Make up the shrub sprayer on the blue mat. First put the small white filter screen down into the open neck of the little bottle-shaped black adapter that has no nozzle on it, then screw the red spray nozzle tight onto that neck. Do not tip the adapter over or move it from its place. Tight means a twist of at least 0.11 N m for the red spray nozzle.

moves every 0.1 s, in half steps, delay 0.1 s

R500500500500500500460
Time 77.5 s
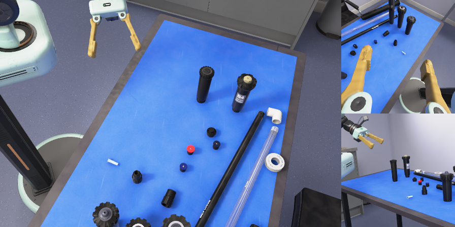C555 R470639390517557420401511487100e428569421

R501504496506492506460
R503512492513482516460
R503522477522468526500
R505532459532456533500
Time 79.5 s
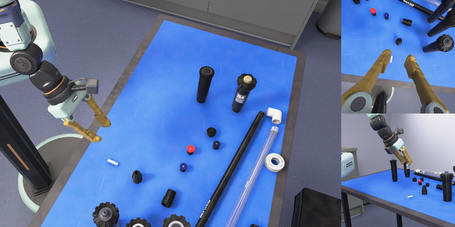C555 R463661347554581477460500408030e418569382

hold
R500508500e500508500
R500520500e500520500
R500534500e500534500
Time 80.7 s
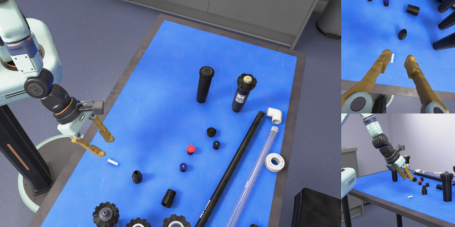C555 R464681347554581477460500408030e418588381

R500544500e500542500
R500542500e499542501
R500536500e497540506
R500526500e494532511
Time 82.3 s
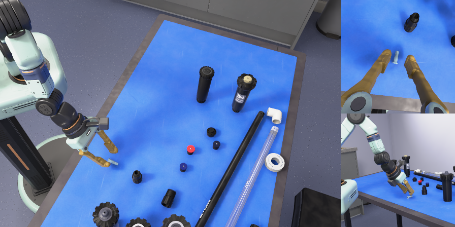C555 R464700349554581478462500408030e421604379

R500520500
R499510499
hold
R500500500
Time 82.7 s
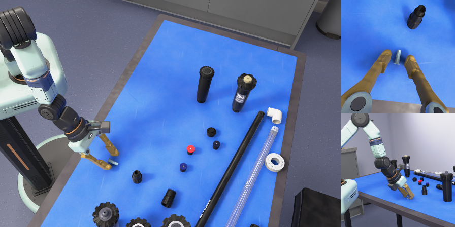C555 R465703349554581478462500408030e423608376

hold
hold
R500502500
R501506501500498500480
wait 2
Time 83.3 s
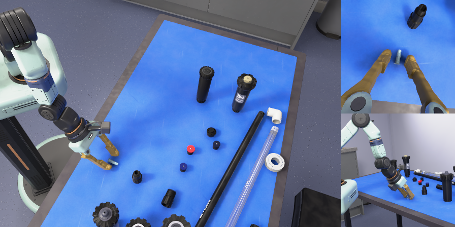C555 R465704349554581478462500407030e423608375

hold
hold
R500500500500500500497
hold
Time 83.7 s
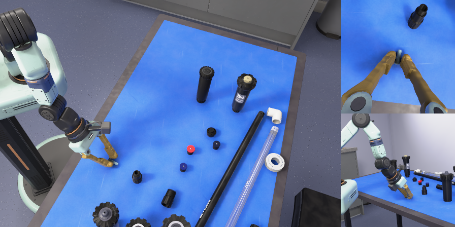C555 R465704349554581478463500407012e423608375

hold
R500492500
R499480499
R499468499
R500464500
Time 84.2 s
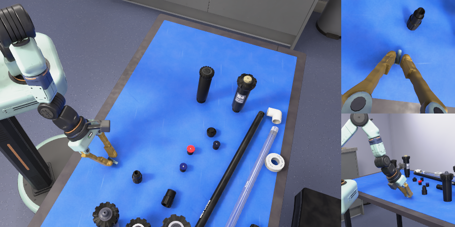C555 R465701349554581478463500407012e422607377

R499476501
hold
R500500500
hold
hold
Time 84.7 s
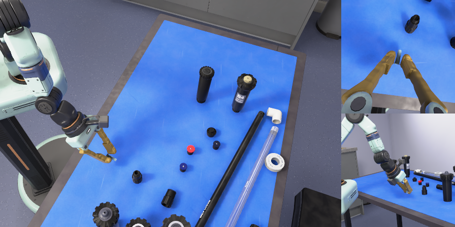C555 R464697349554581478463500407013e420603380

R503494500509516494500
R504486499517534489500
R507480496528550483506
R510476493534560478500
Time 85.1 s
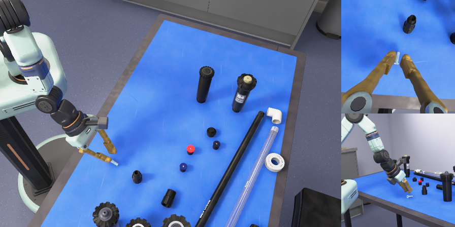C555 R465696349555580477452507412008e420603381

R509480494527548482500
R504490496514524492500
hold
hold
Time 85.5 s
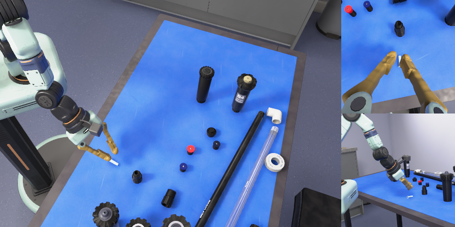C555 R466692348556579474430528435009e419601383

hold
R499510501494492506521
R497518503487482513500
R497522503486476517500
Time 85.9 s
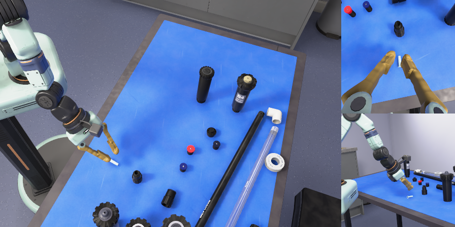C555 R466692348556579474430528435014e419601383

R496524504484476518500
R496528504484474518500
R496532504486474517500
R497530503489478514500
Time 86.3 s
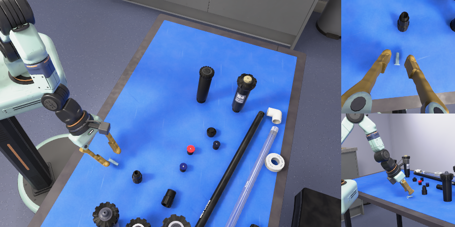C555 R466697348550582474439512421030e422604381

R497526503490484510500
R499516501494490506500
hold
hold
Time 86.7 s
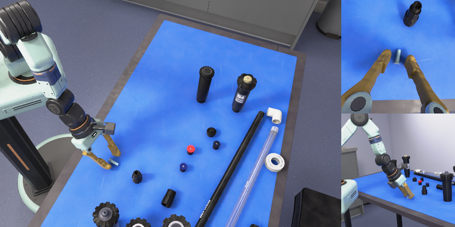C555 R465704349547585474451500413030e425606379

hold
R500502500
R500506500500500500479
hold
hold
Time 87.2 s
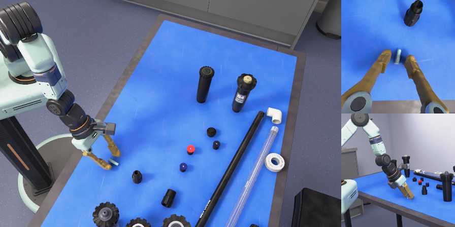C555 R465704349547585474452500412030e425607379

hold
hold
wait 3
R500490500
R500480500
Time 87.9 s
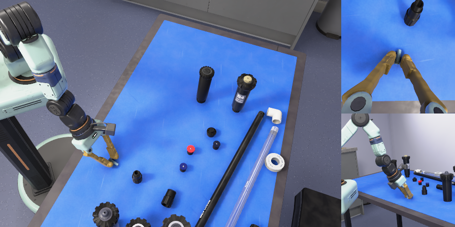C555 R465704349546585474452500412012e425607378

R501468501
R501464501
R500476500
hold
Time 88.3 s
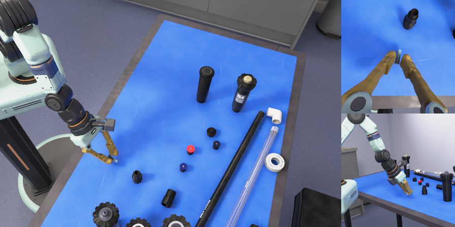C555 R465698349546585474452500412012e423603382

R500500500
hold
hold
R501492499507516493500
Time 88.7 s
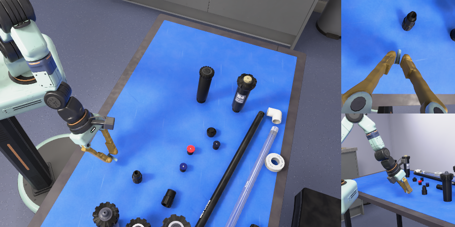C555 R465697349546585474452500412012e422603383

R504484496517534486500
R509478494526552478500
R510474493533564471500
R513472490539570468500
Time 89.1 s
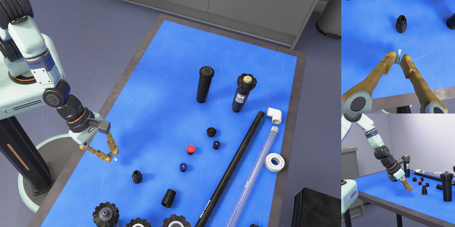C555 R466694348549583473431518430012e421601384

R516474487540572467500
R520478486541572465500
R521478485543572464500
R521480485543570464500
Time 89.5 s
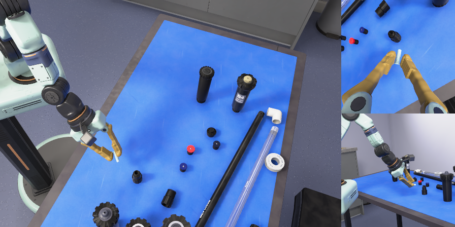C555 R470689346554579470416551482012e420600385

R521484485544570462500
R523488483547568462500
R523490483547566462500
R523494483549566461500
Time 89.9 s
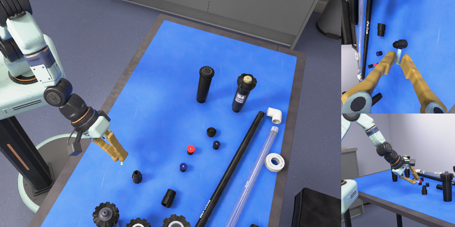C555 R474686343558575467433567534012e420601385

R524496485547566460500
R523498486550564460500
R520500486550562460500
R517504486551562458500
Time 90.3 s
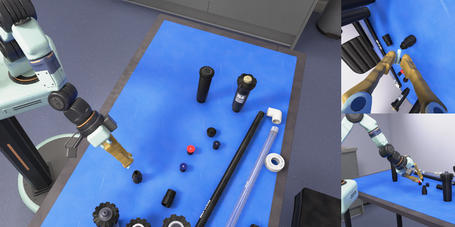C555 R479685340562570464479559578012e422603383

R516506490551560458500
R513508493547554462500
R510508493543546467500
R506508494536538471500
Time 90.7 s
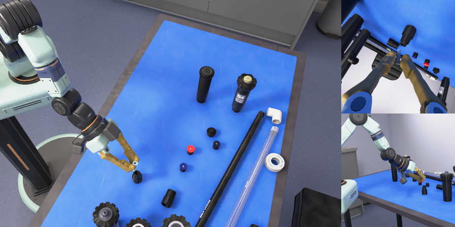C555 R482687337566564461534520592012e425605381

R504508496527528476500
R501504499516516487500
hold
hold
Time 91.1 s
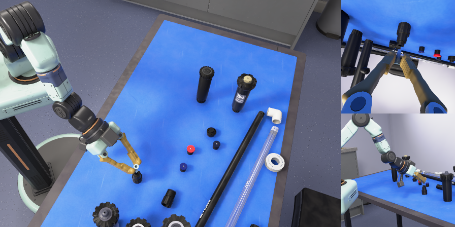C555 R483688337568562460551499586012e426607379

R501500501500500500500
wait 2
R500502500
R499508499
R499512499
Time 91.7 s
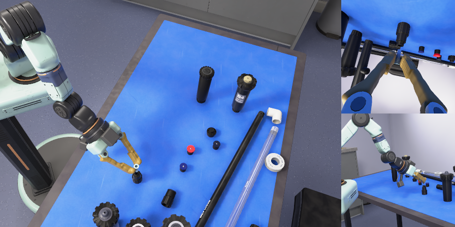C555 R483688337568562460551499586012e426607379

R500512500
R500510500
R500510500
R500512500
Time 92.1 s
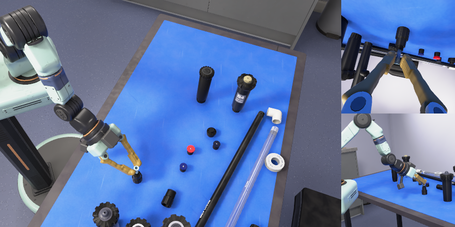C555 R483691337568562460551499586012e427609378

R500512500
R500512500
R500510500
R500512500
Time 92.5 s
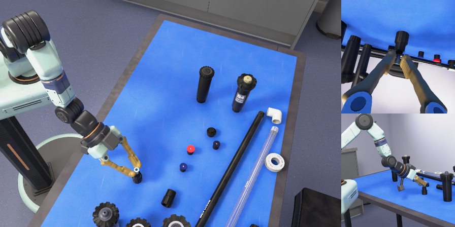C555 R483693336568562460551499586012e428610377

R500512500
R500512500
R500510500
R500508500500500500516
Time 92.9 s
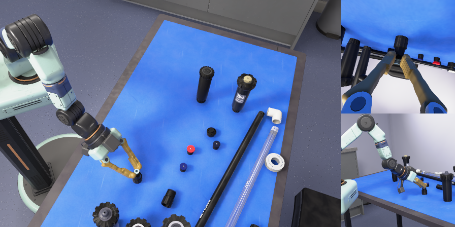C555 R483695336568562460551499586012e429612375

R500500500
hold
hold
hold
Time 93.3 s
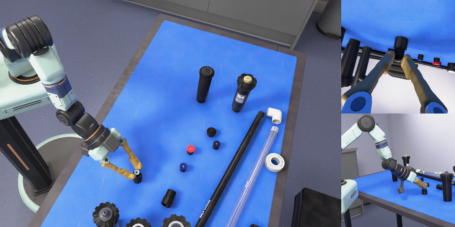C555 R483696336568562460551499586026e430612375

hold
hold
R500492500500500500509
R500482500
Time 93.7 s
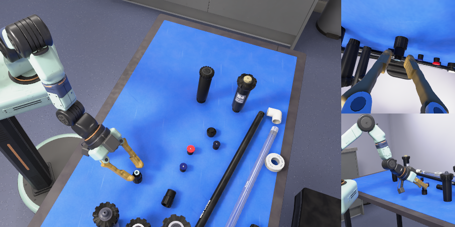C555 R483695336568562460551499586032e430612375

R500470500
R501464499499500501500
R507472499490500510500
R516484502480498520500
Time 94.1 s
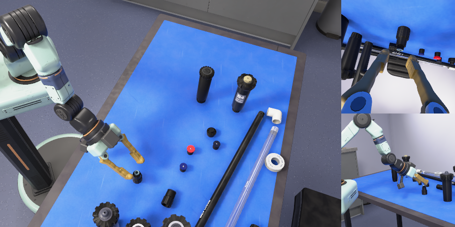C555 R483689336567562459551501586037e427609378

R528490506477494525500
R541490513480490525500
R562492523488486522500
R582496532497482520500
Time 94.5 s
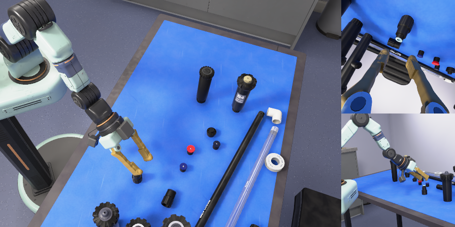C555 R490687338558566453545522587037e431607384

R591502542506476511500
R591506548511474506500
R586510548514474503500
R581514549517472503500
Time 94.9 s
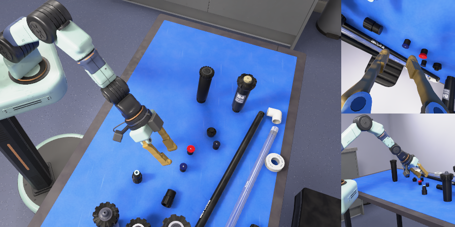C555 R508688347559573466528521594037e438612386

R572516547520472497500
R558518542521474493500
R541518530520478489500
R527516519519482487500
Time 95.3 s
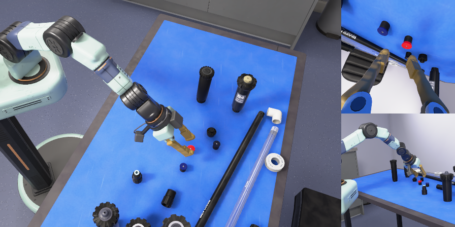C555 R521692357565575488510507599037e444620385

R514508506511490489500
hold
hold
hold
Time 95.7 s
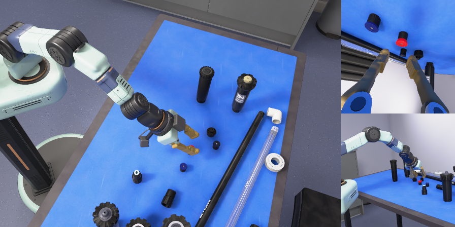C555 R524693358570572497504500600037e445625382

R499502499
R499504499
R499514499
R499528499
R500534500
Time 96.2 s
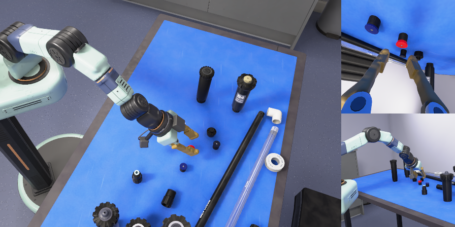C555 R524694358570572497504500600037e445626382

R500534500
R500528500
R500522500
R500514500
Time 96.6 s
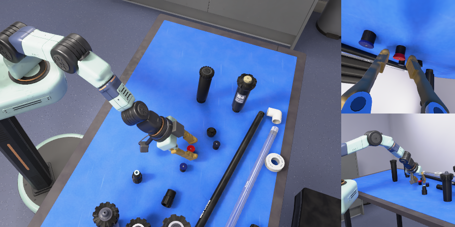C555 R524701358570572497504500600037e447630381

R500508500
R500504500
hold
hold
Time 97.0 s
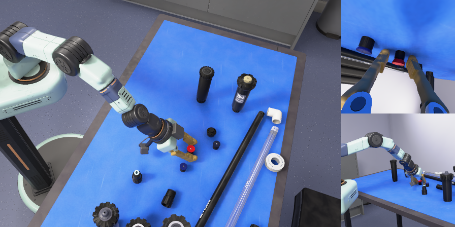C555 R524703358570572497504500600037e447632381

R499500501500500500463
hold
R500500500
hold
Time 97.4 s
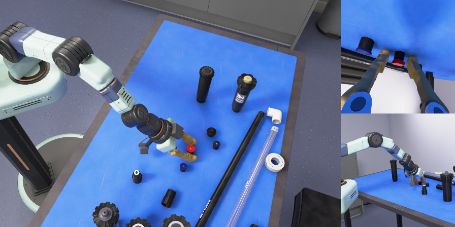C555 R524704358570572497504500600037e447631381

hold
hold
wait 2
R500488500
R500474500
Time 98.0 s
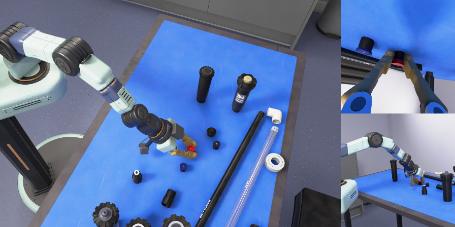C555 R524704358570572497504500600018e447632381

R500460500
R500454500
R499468499
hold
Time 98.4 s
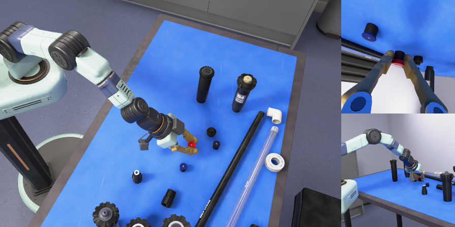C555 R524696358570572497504500600018e446627382

hold
hold
R492486494501494504500
R480472486500488508500
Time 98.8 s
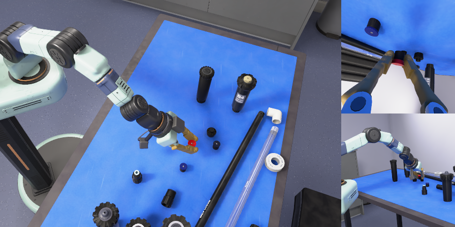C555 R524695358569572497504500600018e445626382

R458466468500484514500
R437468455500482517500
R421474448500480517500
R414482447498480518500
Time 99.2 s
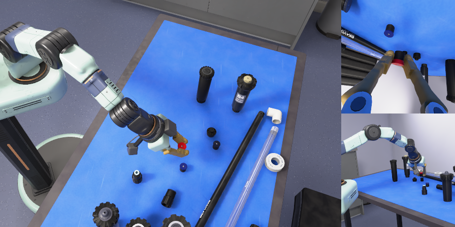C555 R514688351562578505492500600018e441623378

R413494451497480517500
R413502457497480517500
R423508467497482517500
R435514474497482517500
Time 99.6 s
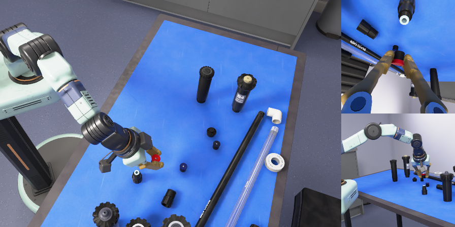C555 R496686341551585512478500597018e434622371

R454518484496484513500
R469520491497486511500
R484512496
hold
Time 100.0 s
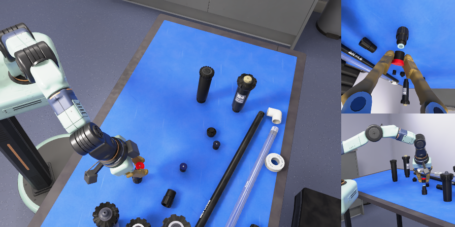C555 R487690337542590515467500595018e432624368

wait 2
R501502501
R501508501
R501510501
R500510500
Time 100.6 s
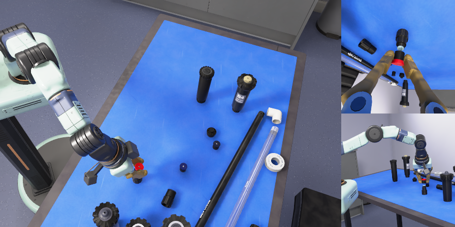C555 R487691337542590515467500594018e432624368

R500508500
R499506499
R496504499
R494502497
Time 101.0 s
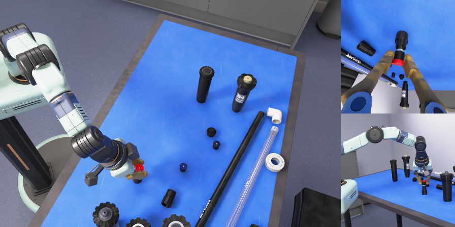C555 R487692337542590515467500594018e432625367

R496500499499500499500
R497502500500500494500
R499502501504500487500
R500500500509500477500
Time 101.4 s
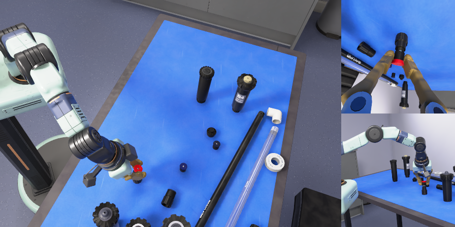C555 R486693337543589515467501595018e431624367

R499500499510500470500
R497500500512500469500
R499502499509500475500
R499504499504500482500
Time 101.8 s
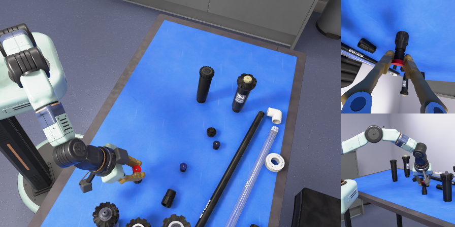C555 R486693337559578521467500595018e427625364

R500504500502500490500
R500502500501500496500
hold
hold
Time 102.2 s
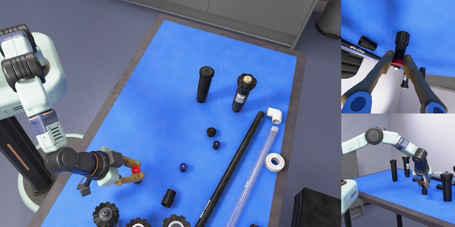C555 R485694337566572522467501595018e425626363

hold
hold
hold
R501502501
hold
hold
R501502501500500500519
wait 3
